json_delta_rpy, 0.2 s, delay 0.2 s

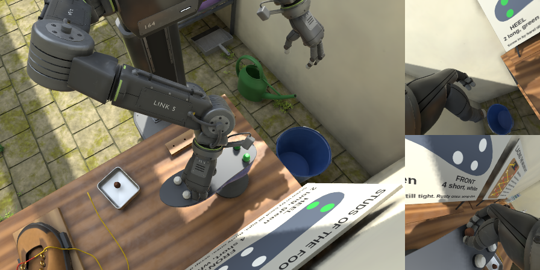R 591 -163 194, 0 1 -100, 58 -81 -1, 16, tips 13 24 104, 19 53 105, 5 52 105, -8 34 55, -18 33 50. L 450 206 286, 0 0 -100, -95 -32 0, 53, tips 13 -7 104, 20 -72 106, 5 -72 105, -8 -34 55, -18 -33 50. Base. Camera 762 -245 864, -39 20 -90, 52 86 -4

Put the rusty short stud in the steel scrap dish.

{"right": {"position": {"x": -1.2, "y": -0.6, "z": -0.6}, "rotation": {"roll": 0.2, "pitch": -0.3, "yaw": 22.0}, "grip": 0.00, "thumb": {"thumb_x": 2.2, "thumb_y": 19.2, "thumb_z": -7.3}, "index": {"index_x": -1.0, "index_y": -9.4, "index_z": -3.0}, "middle": {"middle_x": -1.0, "middle_y": -8.7, "middle_z": -4.4}, "ring": {"ring_x": 0.0, "ring_y": 0.0, "ring_z": -3.1}, "little": {"little_x": 0.9, "little_y": 0.0, "little_z": -2.1}}, "left": {"position": {"x": -0.3, "y": -0.5, "z": 0.2}}}
